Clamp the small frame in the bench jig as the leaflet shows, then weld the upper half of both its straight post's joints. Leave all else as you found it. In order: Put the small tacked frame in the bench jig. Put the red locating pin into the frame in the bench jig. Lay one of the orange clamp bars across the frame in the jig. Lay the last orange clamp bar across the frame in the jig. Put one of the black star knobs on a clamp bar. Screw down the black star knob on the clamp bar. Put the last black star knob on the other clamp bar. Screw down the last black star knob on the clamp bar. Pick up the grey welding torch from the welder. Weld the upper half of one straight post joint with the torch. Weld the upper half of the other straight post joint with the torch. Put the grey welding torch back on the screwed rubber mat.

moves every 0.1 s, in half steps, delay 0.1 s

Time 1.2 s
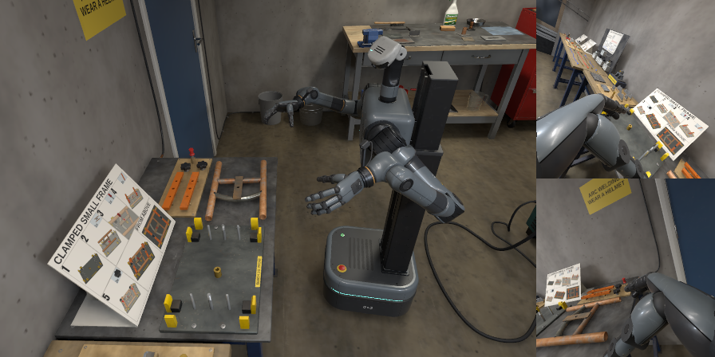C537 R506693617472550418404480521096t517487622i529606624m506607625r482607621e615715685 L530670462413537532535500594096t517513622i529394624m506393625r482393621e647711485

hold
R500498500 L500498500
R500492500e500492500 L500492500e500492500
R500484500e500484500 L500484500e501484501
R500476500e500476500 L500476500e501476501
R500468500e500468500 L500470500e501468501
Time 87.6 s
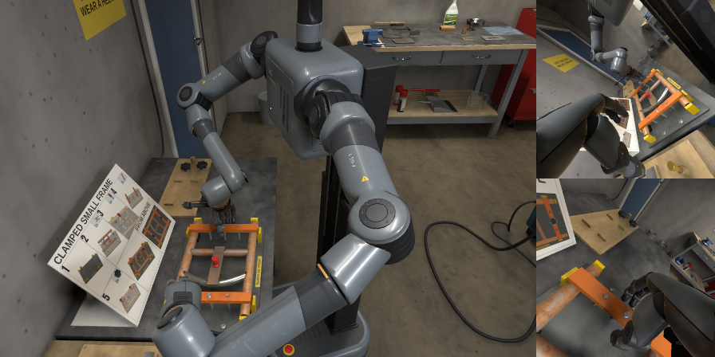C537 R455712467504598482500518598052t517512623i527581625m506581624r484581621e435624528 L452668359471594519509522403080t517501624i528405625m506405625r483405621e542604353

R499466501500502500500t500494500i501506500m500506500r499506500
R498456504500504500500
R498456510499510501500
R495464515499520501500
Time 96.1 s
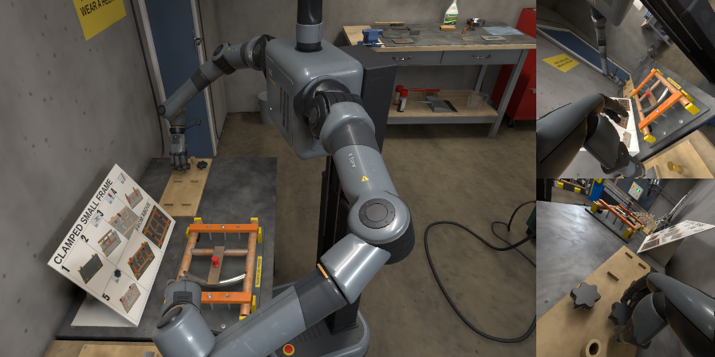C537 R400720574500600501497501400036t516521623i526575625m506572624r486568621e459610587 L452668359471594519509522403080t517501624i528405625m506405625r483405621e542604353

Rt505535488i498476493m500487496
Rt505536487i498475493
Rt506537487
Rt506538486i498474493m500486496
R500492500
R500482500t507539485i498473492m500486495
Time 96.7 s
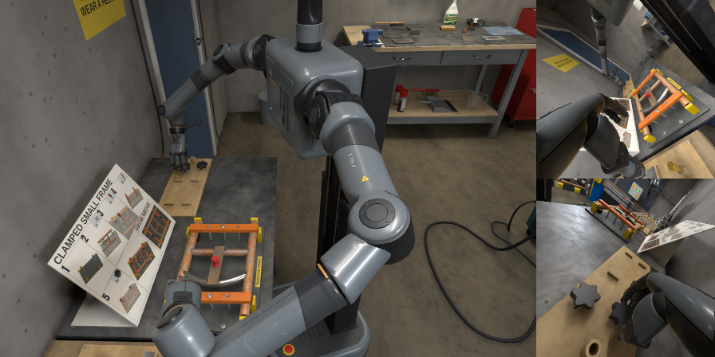C537 R400719574500600500497500400036t515521623i526575625m506572625r486566621e459610587 L452668359471594519509522403080t517501624i528405625m506405625r483405621e542604353

R500466500m500485495
R501450499
R503434497
R506426492500498500500
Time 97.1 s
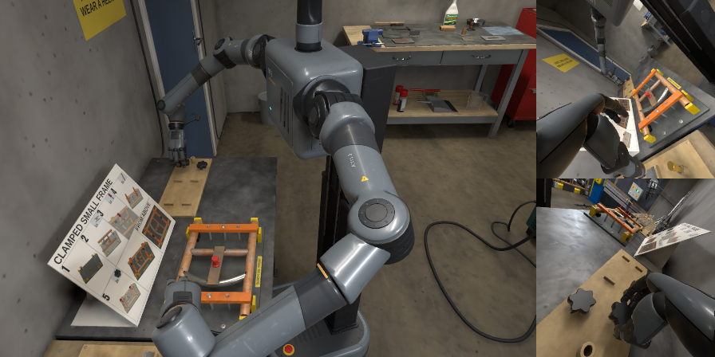C537 R400711574500600501497501400036t516521623i526575625m506572625r486566621e461601591 L452668359471594519509522403080t517501624i528405625m506405625r483405621e542604353

R517430474500492500500
R528442451499486499500
R541460429499482499500
R550474415499478499500
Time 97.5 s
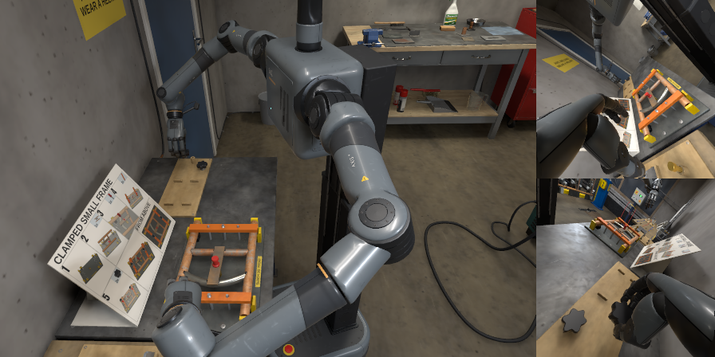C537 R404697566500600501505501400036t516521623i526575625m506572625r486566621e466589595 L452668359471594519509522403080t517501624i528405625m506405625r483405621e542604353

R553482409499474499500e503474500
R552484408500474500500e497480497 Le501506501
R553486407500476500500
R556486407499476499500
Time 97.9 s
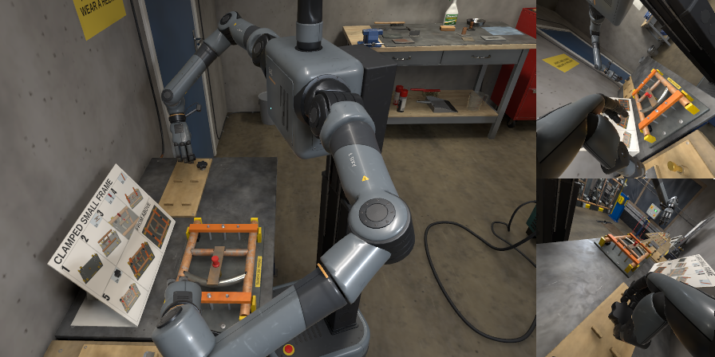C537 R416693545500600501524501403036t516521623i526575625m506572625r486566621e466585595 L452668359471594519509522403080t517501624i528405625m506405625r483405621e542605354

R553484407499474499500
R553486407499474499500
R552486408500476500500
R552486408499476501500
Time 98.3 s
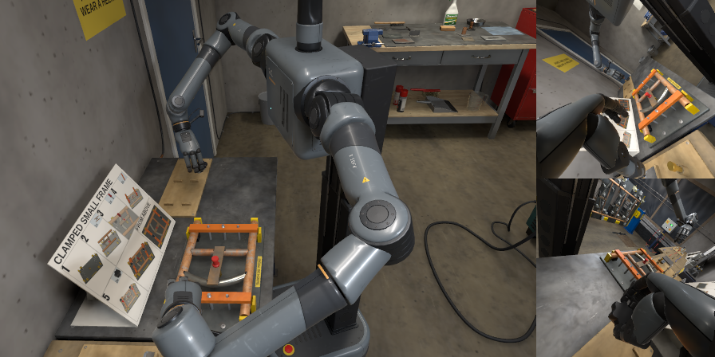C537 R428690524500600501542500409036t516521623i526575625m506572625r486566621e463587593 L452668359471594519509522403080t517501624i528405625m506405625r483405621e542605354

R552486405497476500500e470526481
R548488403499476499500e459532472
R540492400500478500500
R531496400500482500500t507539485
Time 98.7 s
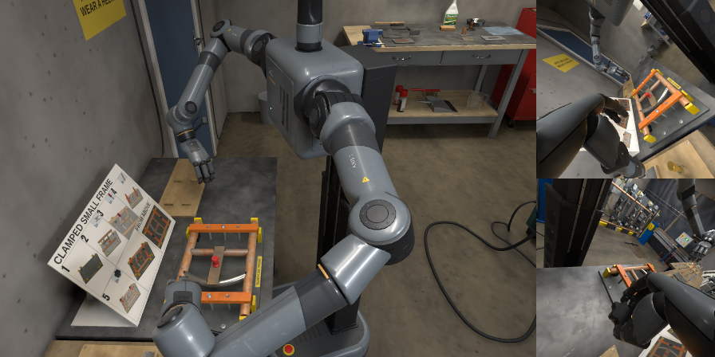C537 R439687503500600500558500418036t516521623i526575625m506572625r486566621e455595587 L452667359471594518509522403080t517501624i528405625m506405625r483405621e542605354

R526498397499486501500
R520500393499488501500
R517502393497488500500
R514504393497488500500e451546415
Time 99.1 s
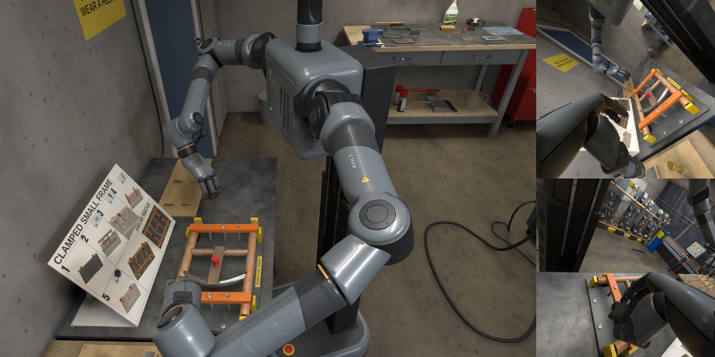C537 R444687479500600500567500425036t517521623i526575625m506572625r486566621e444608574 L452668359471594518509522403080t517501624i528405625m506405625r483405621e542604354

R513504392499488501500
R514504393499488501500
R514502393499490501500
R514502393497490500500
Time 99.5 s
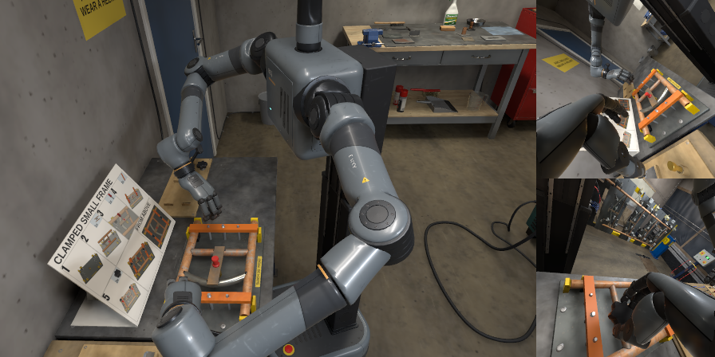C537 R447688455500600499573499432036t517521623i526575625m506572625r486566621e435617552 L452668359471594518509522403080t517501624i528405625m506405625r483405621e542605354

R514504393497488500500
R514504393499488501500
R514502393499490501500e499508388
R514502393497490500500e508504386
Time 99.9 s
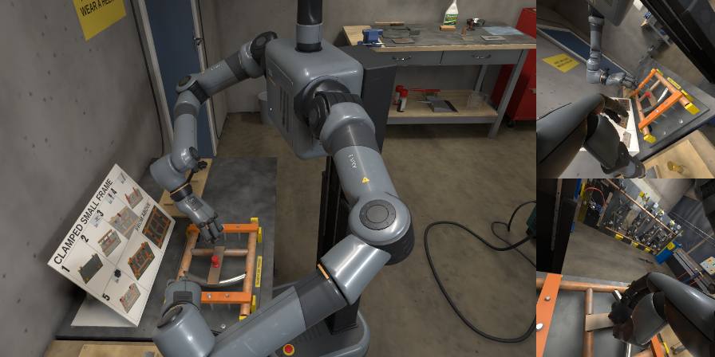C537 R450689431501600499579499438036t517521623i526575625m506572625r486566621e434621528 L452668359471594518509522403080t517501624i528405625m506405625r483405621e542604354

R514504393497488500500
R513506394497490500500
R511512410499492501500
R508524431497492503500
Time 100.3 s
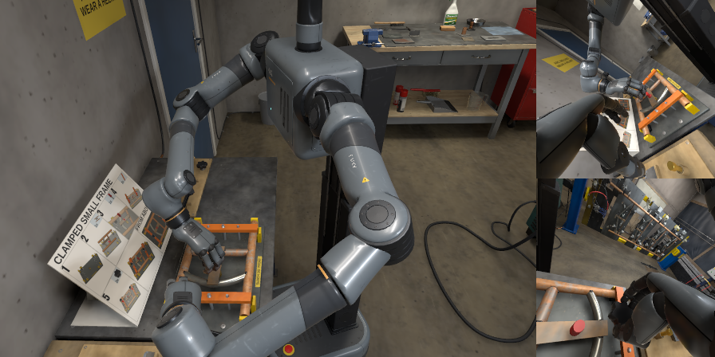C537 R453690408502600499584498445036t517521623i526575625m506572625r486566621e440622503 L452668359471594518509522403080t517501624i528405625m506405625r483405621e542605354

R504534459
R502538482
R499532496497500500500
R499520501
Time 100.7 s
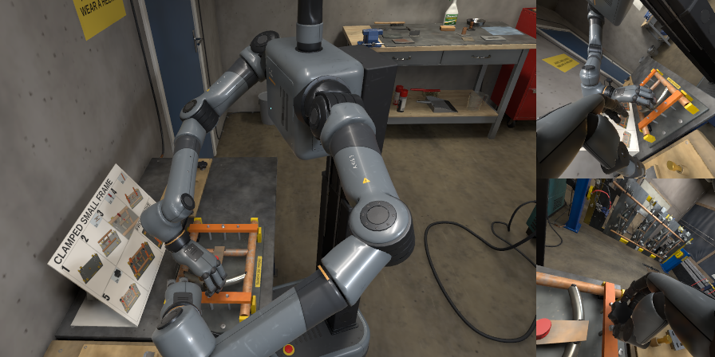C537 R455698400501600498585498448036t517521623i526575625m506572625r486566621e446625494 L452668359471594519509522403080t517501624i528405625m506405625r483405621e542605354

R499510501
hold
hold
hold
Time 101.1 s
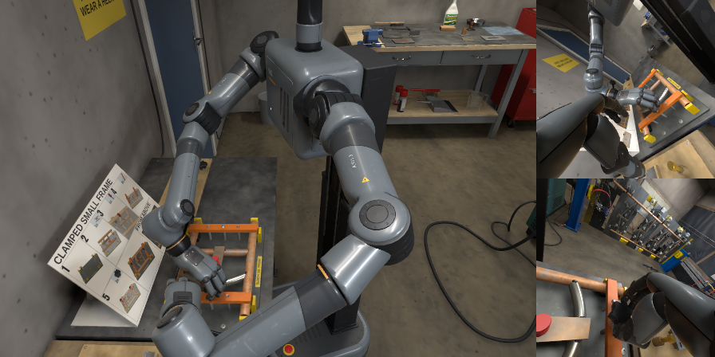C537 R454700400501600497585498448036t517521623i526575625m506572625r486566621e447625494 L452668359471594519509522403080t517501624i528405625m506405625r483405621e542605354

hold
hold
R497498500503500500500
R496500498
R495500497503500500500e501488486
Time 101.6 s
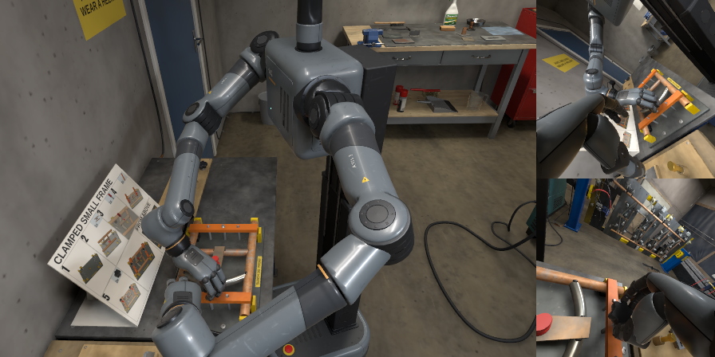C537 R454700400501600499585498448036t517521623i526575625m506572625r486566621e447625493 L452668359471594519509522403080t517501624i528405625m506405625r483405621e542605354

R490500495e501482483
R490502495503500500500e504484480
R492506497e505488482
R494508500e504492486
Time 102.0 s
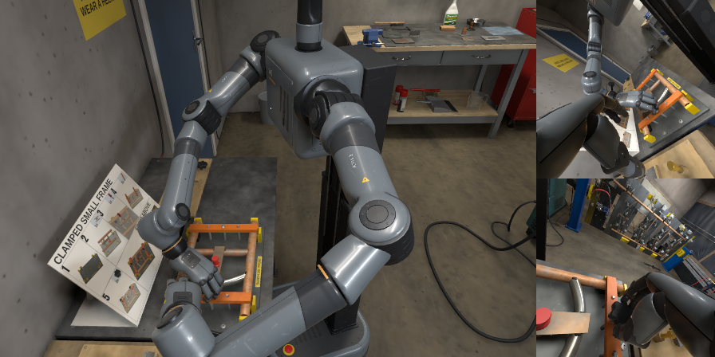C537 R452701399501600501585500448036t517521623i526575625m506572625r486566621e448621489 L452668359471594519509522403080t517501624i528405625m506405625r483405621e542605354

R497506500e502494487
R499504499
R499504499500502500500
R499504501500508500500
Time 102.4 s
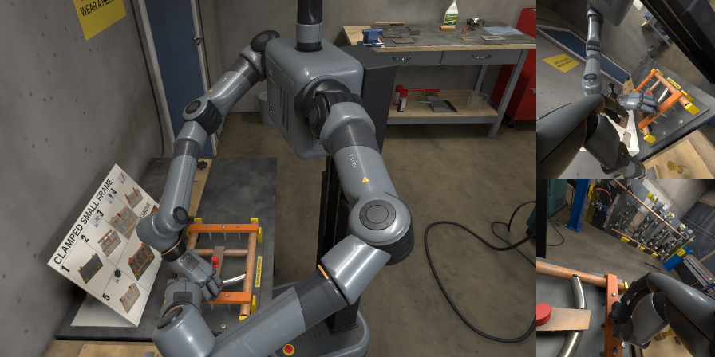C537 R451702399501600501585500447036t517521623i526576625m506571625r486566621e449621487 L452668359471594519509522403080t517501624i528405625m506405625r483405621e542604354

R499502501500514500500
R499502501500522500500
R499502501500528500500
R500504503500532500500
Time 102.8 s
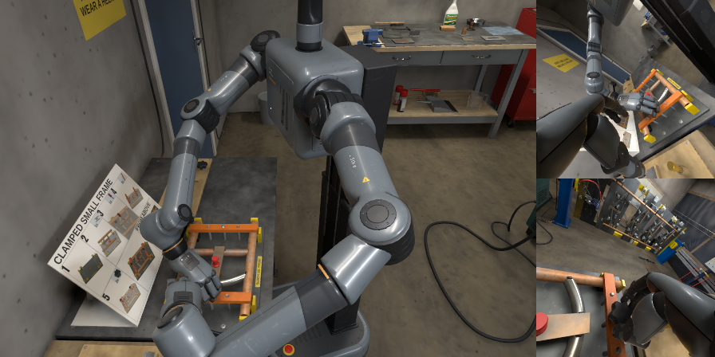C537 R451702399501600501576500435036t517521623i526575625m506571625r486566621e445621493 L452668359471594519509522403080t517501624i528405625m506405625r483405621e542604354

R498504504500534500500
R498504504500536500500
R498504504500538500500e477490528
R498504504500538500500
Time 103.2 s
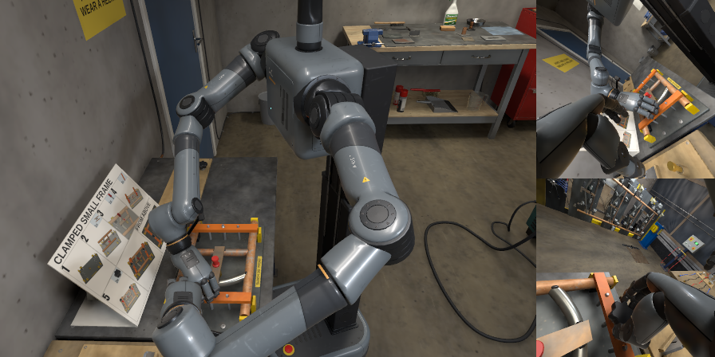C537 R451702399502600500556499417036t517521623i526575625m506572625r486566621e440620500 L452668359471594519509522403080t517501624i528405625m506405625r483405621e542605354

R498506504500536500500
R498506504500536500500
R500506506500536500500
R500506506500534500500
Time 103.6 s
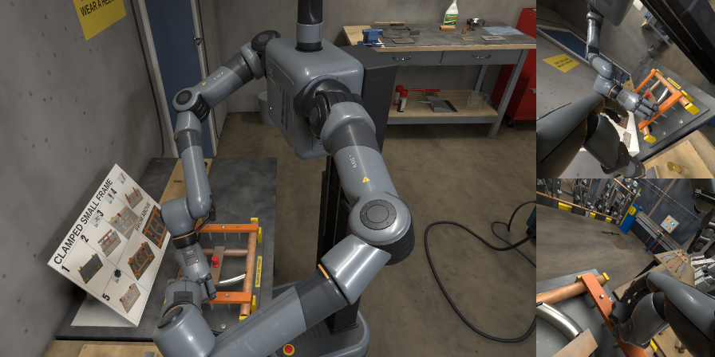C537 R451702400502600499532498405036t517521623i526575625m506572625r486566621e438619505 L452668359471594519509522403080t517501624i528405625m506405625r483405621e542605354

R500504503499530499500
R500502503499518499500
R500498503e498500504
R500494503
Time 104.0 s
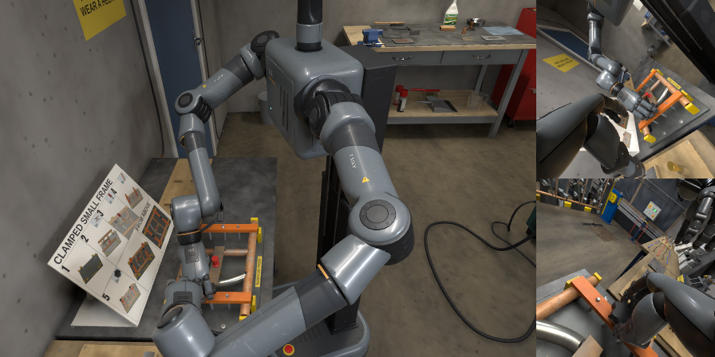C537 R451702400503600498518497402036t517521623i526576625m506572625r486566621e438622508 L452668359471594519509522403080t517501624i528405625m506405625r483405621e542605354

R500490503
R500490503500500500500
hold
hold
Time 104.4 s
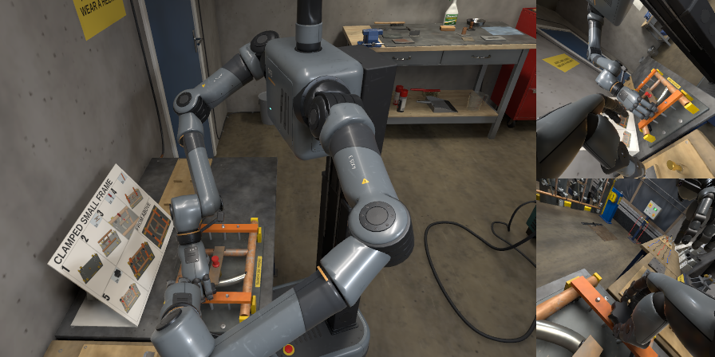C537 R451702400503600499518498402036t517521623i526576625m506572625r486566621e438622508 L452668358471594519509522403080t517501624i528405625m506405625r483405621e542604354

R500496503t502521495i499486497m500492498
R500500503t500499500i500499500m500499500
Ri500501500m500501500r500501500
Rt500499500i500501500m500501500r500502500
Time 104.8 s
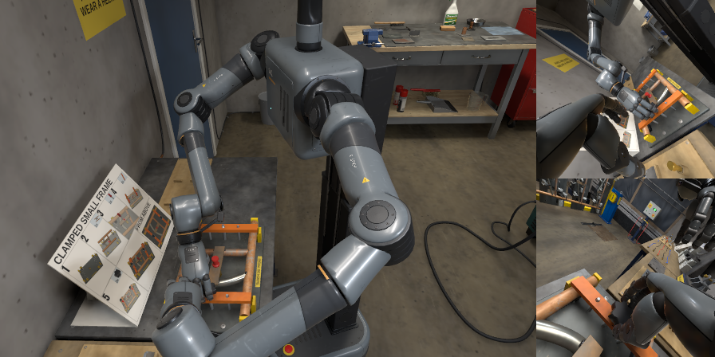C537 R451702400503600498518498402040t517520624i526578625m506574625r486566621e438622508 L452668359471594519509522403080t517501624i528405625m506405625r483405621e542604354

Rt500498500i500501500m500501500r500503500
Rt500498500i500502500m500502500r500504500
Rt500491499i501507499m500508499r499512500
R501500501499500501500t500489500i501513499m500514499r499516500
R503498500489502499500i501508500m500510499
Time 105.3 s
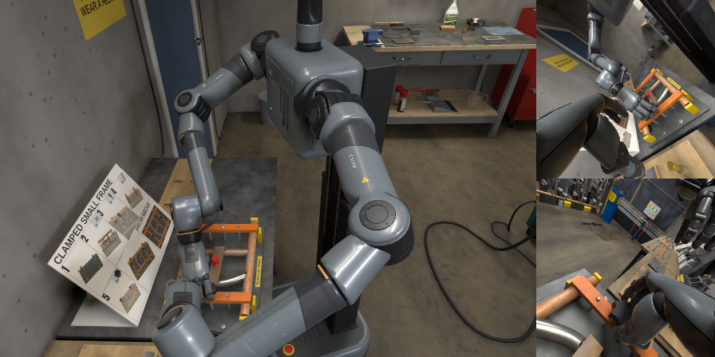C537 R451702400503600498518498402051t517514623i527583625m506580625r485576621e438622508 L452668359471594519509522403080t517501624i528405625m506405625r483405621e542604354

R503494500477502499500t500496500i500502500m500503500
R504494502470502500500i500496500
R506494500470502500500i500495500
R506496489482500500500m500499500
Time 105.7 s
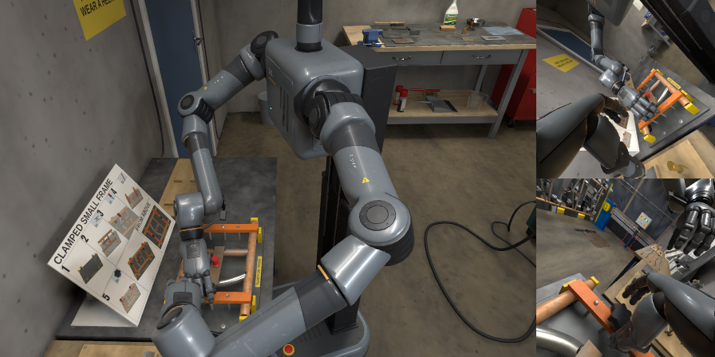C537 R452700400503598481517481403062t517508623i527587624m506586625r484585621e440631518 L452668359471594519509522403080t517501624i528405625m506405625r483405621e542605354

R510500478493500501500
R527500473
R543500473t500502501
R541500458t502507501
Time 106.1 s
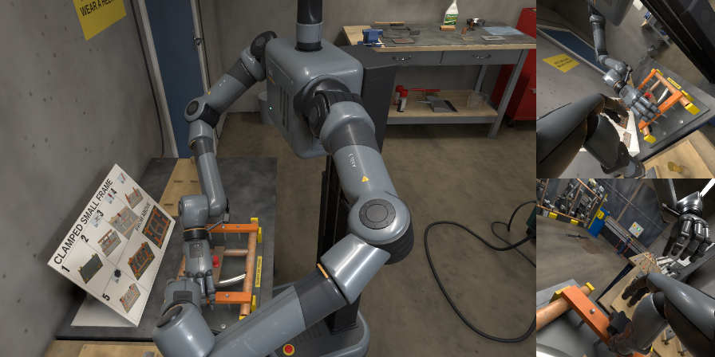C537 R455700396502597476517476404067t516501623i527585625m506585625r484585621e444634515 L452668359471594518509522403080t517501624i528405625m506405625r483405621e542604354

R522500443t501511501
R488498441t499514501
R459500454t496513500
R438502485t495507499
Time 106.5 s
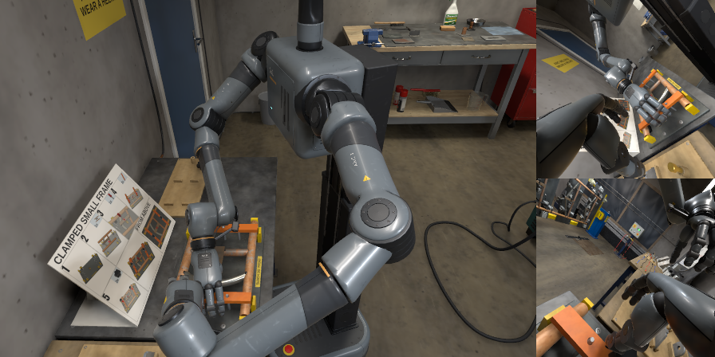C537 R459700385503597476516476404057t521511624i527585625m506585625r484585621e446632504 L453667359471594518509522403080t517501624i528405625m506405625r483405621e542604354

R440502516t496501499
R459500542t497497500
R484502557t498493500 L500498506
R514504555t500491500
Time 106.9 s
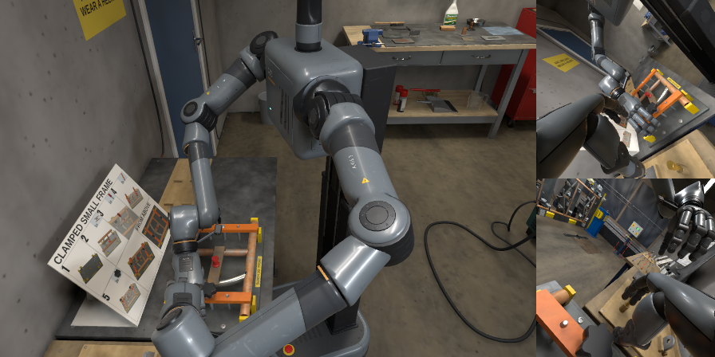C537 R448700389502597475517475405050t514518623i527585625m506585625r484585621e441629509 L452668359471594519509522403080t517501624i528405625m506405625r483405621e542605354

R540504539t503489501 L503498500
R559502515t506492501
R563500489t509497501
R548498460t509504501 L504500496
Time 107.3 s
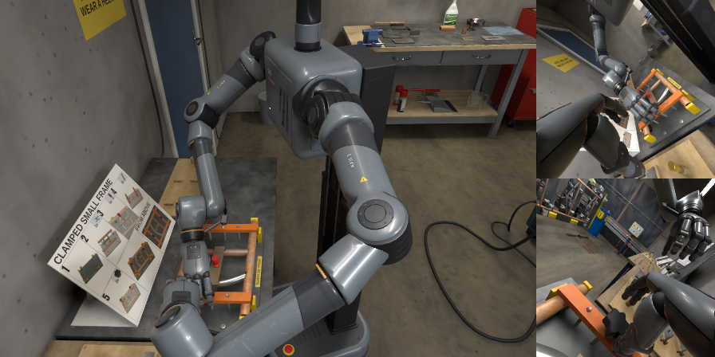C537 R455701396502597476517476404068t512500623i527585625m506585625r484585621e445635516 L451667359472594518509522403080t517501624i528405625m506405625r483405621e542604354

R525498440t507508501 L503502495
R489498440t502511501
R460500455t498511500
R441500485t496508500e476456473 L496500501
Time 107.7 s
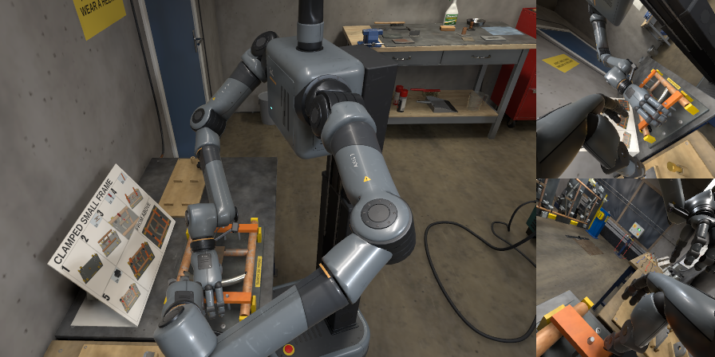C537 R459700385503597476517476404061t524508624i527585625m506585625r484585621e447633504 L453668358471594519509522403080t517501624i528405625m506405625r483405621e542604354

R437500516t495502500
R452502543t493497500
R478506560t493492500 L497498505
R512506559t496487500
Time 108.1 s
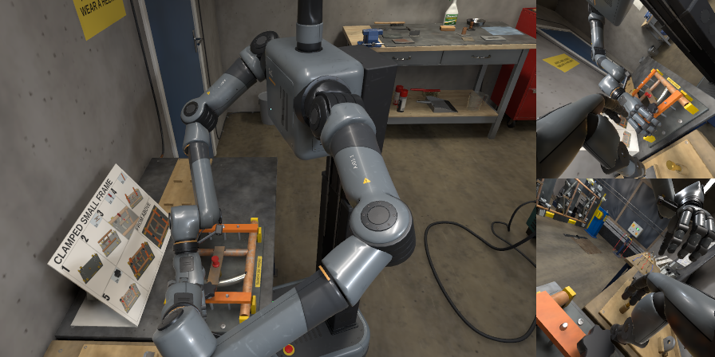C537 R448700388502597475517475405047t516521623i527585625m506585625r484585621e441628509 L452668358471594519509522403080t517501624i528405625m506405625r483405621e542605354

R540504545t500485500
R560502516t505488500 L506498500
R563500486t507494500
R549500459t508501501
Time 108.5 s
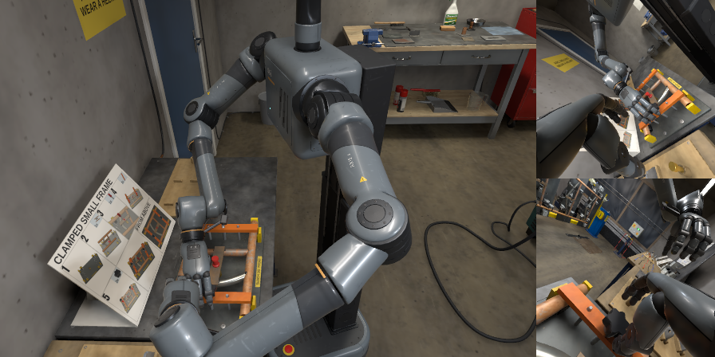C537 R455701396502597476517476404067t512501623i527585625m506585625r484585621e445635515 L451667360472594518509522403080t517501624i528405625m506405625r483405621e542604354

R525500440t506505501
R488500441t502508500 L499504493
R460500455t498510500
R441500485t496508500
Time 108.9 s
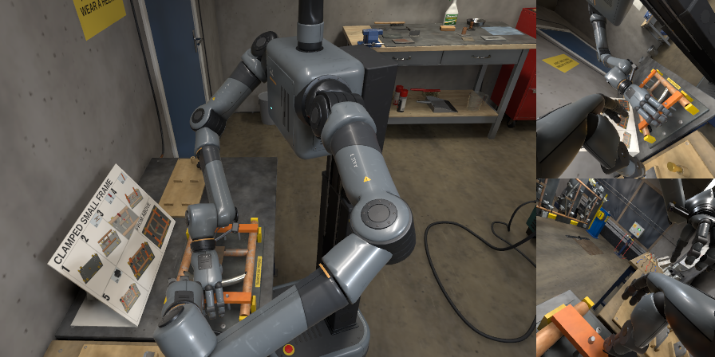C537 R459701385503597476516476404063t525505623i527585625m506585625r484585621e447633504 L453668358471594518509522403080t517501624i528405625m506405625r483405621e542605354

R434502516t494503500 L494498505
R451504544t492498500
R474506561t492491500 L497498505
R511506560t495486501
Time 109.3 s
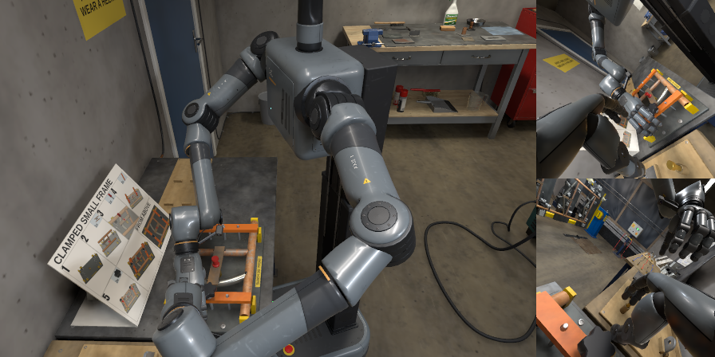C537 R448700388502597475517475405047t516521623i527585625m506585625r484585621e442629509 L452668358471594519509522403080t517501624i528405625m506405625r483405621e542605354

R540504545t500485501
R559502515t504489500 L506498500
R563502486t506495500
R546500459t507501501
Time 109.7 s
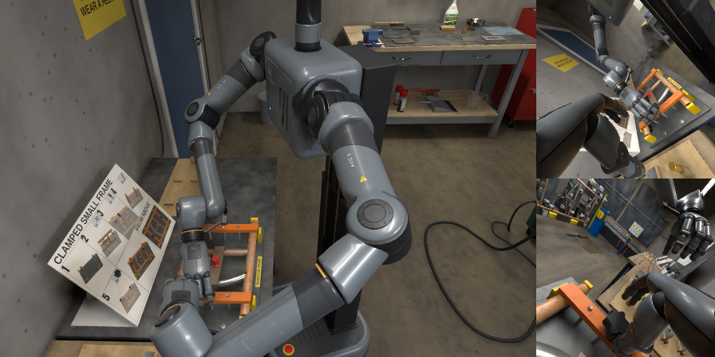C537 R455701396502597476517476404068t511500623i527585625m506585625r484585621e445636516 L451667359471594518509522403080t517501624i528405625m506405625r483405621e542605354

R523500442t506506501 L502502496
R488500441t502510500
R460500455t498512500
R440500484t495510500
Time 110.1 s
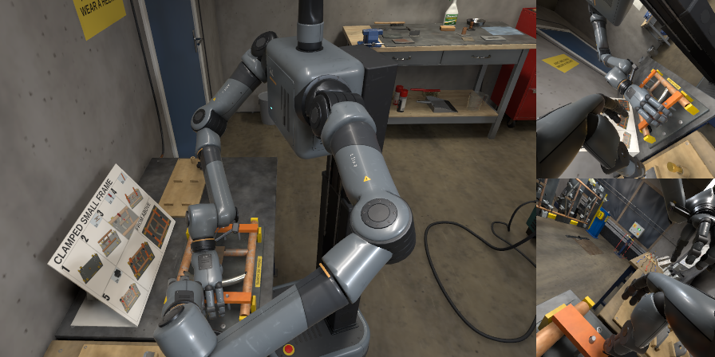C537 R459701385503597476516476404063t524505623i527585625m506585625r484585621e448634504 L453667359471594519509522403080t517501624i528405625m506405625r483405621e542604354

R433502512t494503500 L494500503
R439502519t492498500e469458498
R454504517t493493500 L495498507
R477500507t496494500
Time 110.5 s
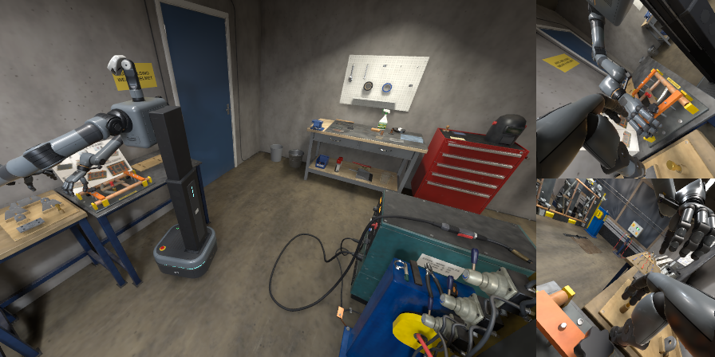C531 R201687505492597477473475407055t517513623i527585625m506585625r484585621e248612613 L194654478482594529466522409080t517501624i528405625m506405625r483405621e273591434

R494498504t500496500
R499498497t502498500 L502500494
hold
R502500501
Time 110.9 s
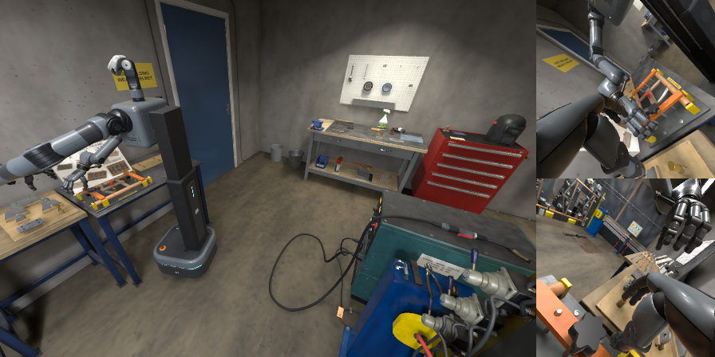C531 R200687506492597477474475407060t516509623i527585625m506585625r484585621e248611613 L194654478482594529466522409080t517501624i528405625m506405625r483405621e273591434

R513500501502498501500
R525498502
R530498517
R529500534501500498500 L502500501
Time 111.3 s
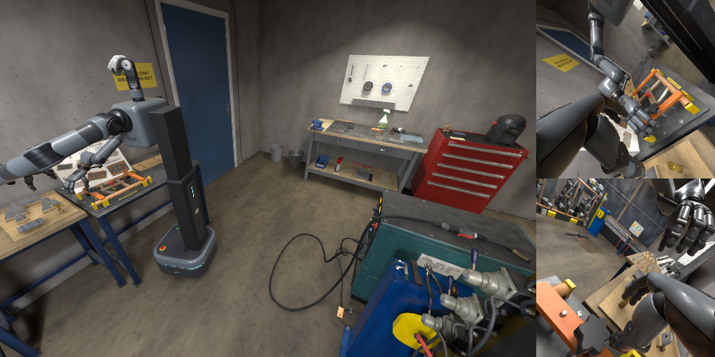C531 R203687506491597478475476406059t516509623i527585625m506585625r484585621e249614616 L194654478482594529466522409080t517501624i528405625m506405625r483405621e273591434

R540502529
R551502512t505497501
R552500489t506499501
R546500467t507502501
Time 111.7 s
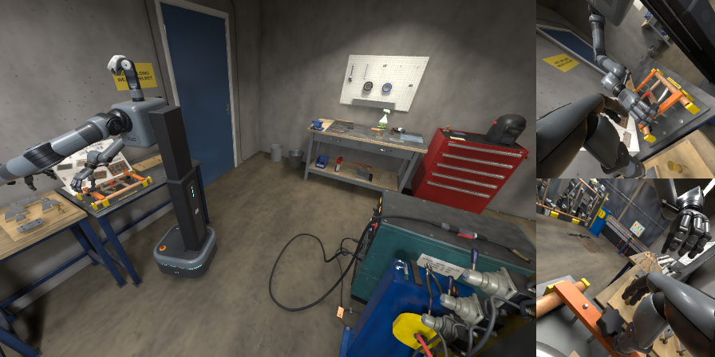C531 R211688512492597478474477406064t514505623i527585625m506585625r484585621e254619623 L194654479482594529466522409080t517501624i528405625m506405625r483405621e273591434

R529500451t506505501
R506500444t504508501 L500502496
R481498451t501510500
R462498467499500502500t498510500
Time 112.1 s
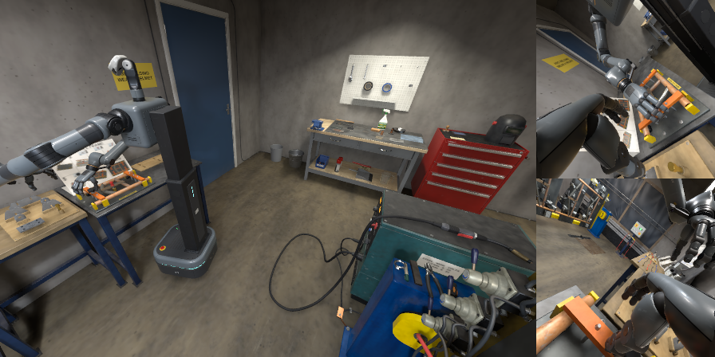C531 R216688502493597478474477406064t522504624i527585625m506585625r484585621e255621615 L195654478482594529466522409080t517501624i528405625m506405625r483405621e273591434

R451500488t496508500
R448500506t494503500
R453500509
R460500503t496496499
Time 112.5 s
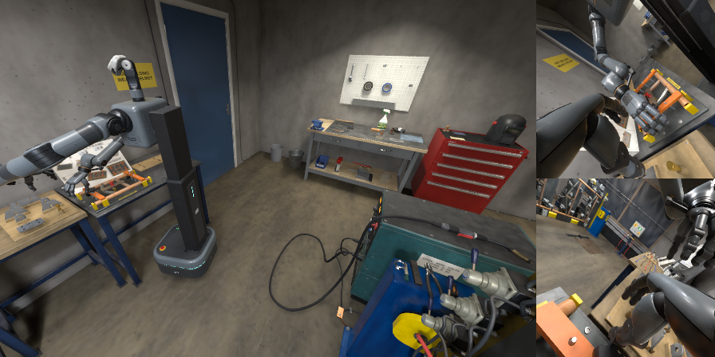C531 R206687500492597478474477406054t519515624i527585625m506585625r484585621e250615609 L195654478482594529466522409080t517501624i528405625m506405625r483405621e273591434

R477498499t498496500
Rt500496500
Rt501497500
hold
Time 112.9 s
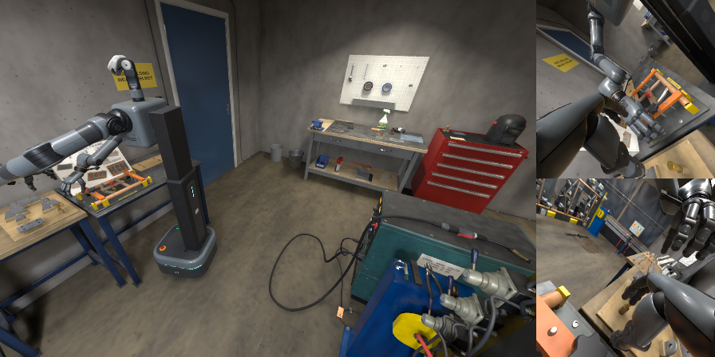C531 R202687500492597478474477406058t516510624i527585625m506585625r484585621e249613607 L194654478482594529466522409080t517501624i528405625m506405625r483405621e273591434

hold
hold
R494500530t500496500i500503500m500503500r500503500
R493500560 L500500500
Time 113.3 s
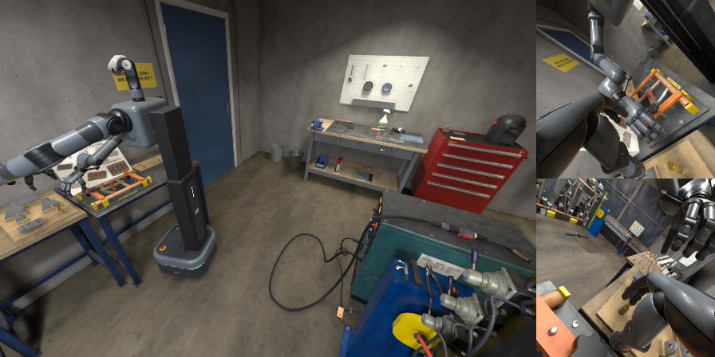C531 R202687501492597478474476406060t517509623i527585625m506585625r484585621e248613610 L194654478482594529466522409080t517501624i528405625m506405625r483405621e273591434

R510502569t500497500
R536502560
R556502538
R562502517503500499500
